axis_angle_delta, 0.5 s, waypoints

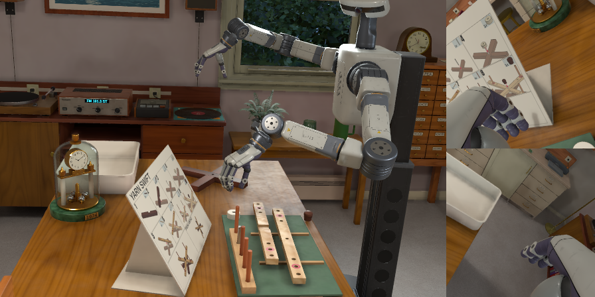R 625 -246 363, 0 0 -100, 100 0 0, 96, tips 15 -12 123, 21 106 124, 4 106 125, -13 107 122, -28 104 102. L 503 444 139, 3 2 -100, -94 -34 -4, 29, tips 15 -25 124, 21 -68 125, 4 -69 125, -13 -69 121, -28 -72 109. Base. Camera 509 1983 747, 2 -95 -30, -100 -4 5

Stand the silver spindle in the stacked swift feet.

right position: 0.0 0.0 0.0; rotation: -0.88 0.47 -0.03 0.1
left position: -1.8 14.1 1.0; rotation: 0.08 -0.04 -1.00 15.1; gripper: 2.9; thumb: 0.0 0.0 0.0; index: 0.0 0.0 0.0; middle: 0.0 0.0 0.0; ring: 0.0 0.0 0.0; little: 0.0 0.0 0.0
base: 0.0 0.0 0.0
